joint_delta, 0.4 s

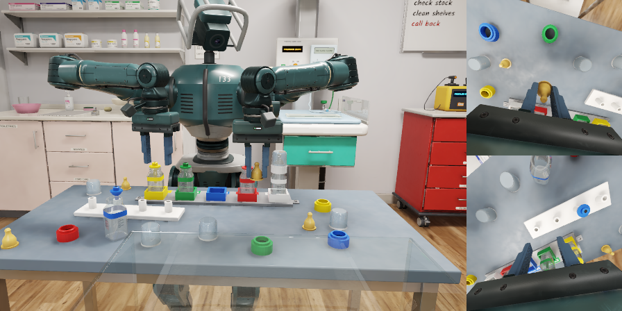R joints 103 30 -96 103 -78 88 -92, 434 -86 151, 0 1 -100, -27 -96 -1, 50. L joints 105 35 -103 90 -78 86 -126, 502 166 141, 0 1 -100, 2 -100 -1, 25. Torso joints 349. Base. Camera 1267 150 354, -97 -5 -22, -5 100 1

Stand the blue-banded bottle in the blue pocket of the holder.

R469474476256483503429500 L525437512625521478682494 B500500500
